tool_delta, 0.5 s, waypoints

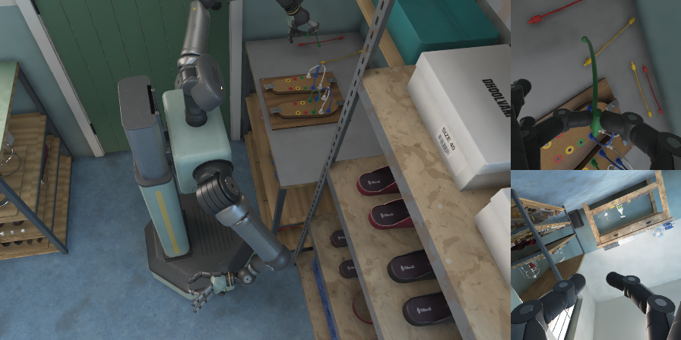R -194 1677 500, -98 7 -16, 13 -30 -94, 22, tips 0 -21 145, 23 103 129, 0 19 147, -23 103 129. L 267 1106 1390, 52 85 12, 82 -45 -34, 6, tips 0 13 129, 23 -76 145, 0 -11 131, -23 -77 145. Base. Camera 2089, 4 84 54, 100 -4 0

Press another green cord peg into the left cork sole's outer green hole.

R500500500500500500500t500500500i500500500m500500500r500500500 L500499499500500500494t500487491i500500500m500520487r500500500 B499499604
